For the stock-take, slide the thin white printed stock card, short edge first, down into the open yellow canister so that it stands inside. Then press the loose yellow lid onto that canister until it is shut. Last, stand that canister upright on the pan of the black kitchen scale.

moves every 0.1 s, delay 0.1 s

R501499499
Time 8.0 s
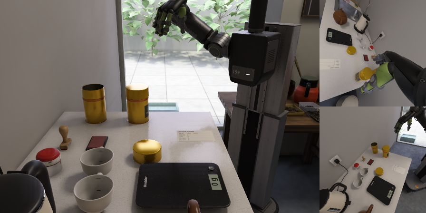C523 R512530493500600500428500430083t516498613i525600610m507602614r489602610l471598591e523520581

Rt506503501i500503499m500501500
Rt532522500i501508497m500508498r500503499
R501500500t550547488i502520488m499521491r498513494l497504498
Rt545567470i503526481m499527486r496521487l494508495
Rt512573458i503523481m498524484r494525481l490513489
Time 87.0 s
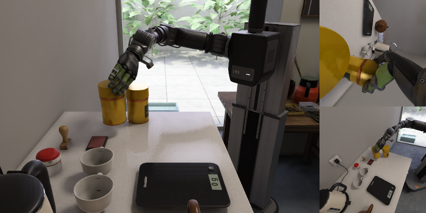C523 R464571459427565477530501405079t512502613i526596611m506598614r488591612l471591594e510542568

R536497458499495501500
R535498459500495501500t502534498m500488501r502499500
R535497460500495500500
R535497460500495500500
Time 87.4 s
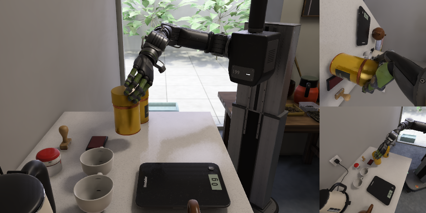C523 R478571441429564472537501407079t512502613i526596611m506598614r489591612l471591594e511540555

R535497461499495500500e510499466
R534497461499495501500e511504466
R533498461499495500500
R532498462499496500500
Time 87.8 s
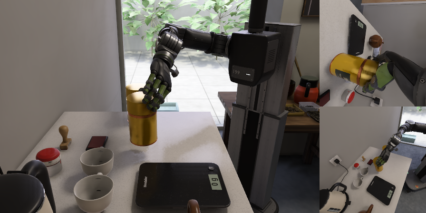C523 R491570424431564467543500410079t511502613i526596611m506599614r489591612l471591594e515539540

R533497463500496501500
R532497464500496501500
R531497464499495501500t504534498
R530498464499495500500
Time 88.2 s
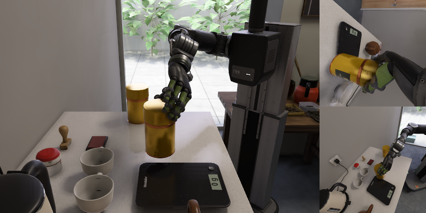C523 R504570409433565464548500412079t511502613i526596611m506599614r489591612l471591594e524540525

R529498466499496500500
R525503471499497501500
R519509479499497501500
R510512489
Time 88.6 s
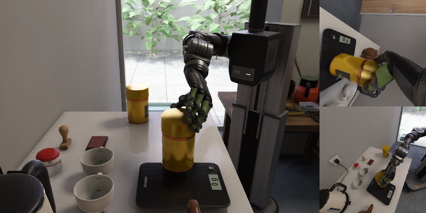C523 R514571395435564460553500415079t512502613i526596611m506599614r489591612l471591594e538543512

R503512497
R500507501
hold
hold
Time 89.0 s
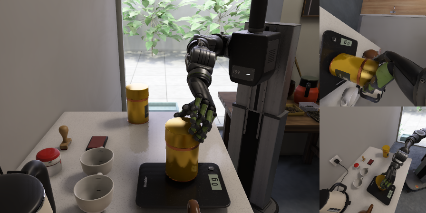C523 R515575393435564459554500416079t512502613i526596611m506599614r489591612l471591594e542547508

Rt505534498r500498500
hold
R501499501
hold
